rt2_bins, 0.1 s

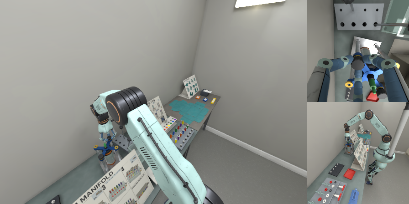R 581 -5 209, 0 0 -100, -94 35 0, 23, tips 0 -20 146, 17 10 146, -16 11 146. Base. Camera 29 143 804, 57 -63 -53, -74 -67 0

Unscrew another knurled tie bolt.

0 128 128 128 128 128 128 237 128 122 130 135 132 130 121 132 130 128 128 128
